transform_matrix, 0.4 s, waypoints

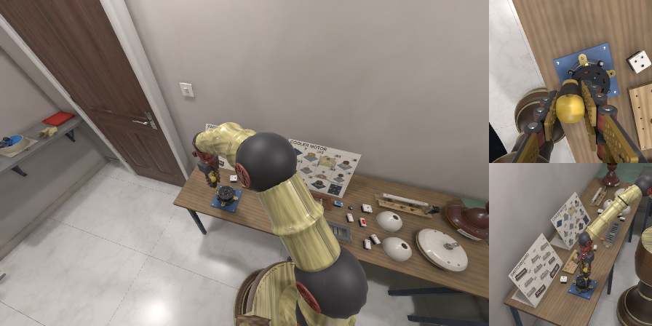R 520 396 236, -1 0 -100, 88 -47 -1, 31. Base. Camera 54 202 958, 64 4 -77, 7 -100 0
matrix: 0.468 0.884 -0.010 0.520 0.884 -0.468 -0.003 0.396 -0.007 -0.007 -1.000 0.236; gripper: 0.031
base: 0.000 0.000 0.000

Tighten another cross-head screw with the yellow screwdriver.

matrix: 0.303 0.953 -0.006 0.520 0.953 -0.303 -0.005 0.396 -0.007 -0.004 -1.000 0.240; gripper: 0.022
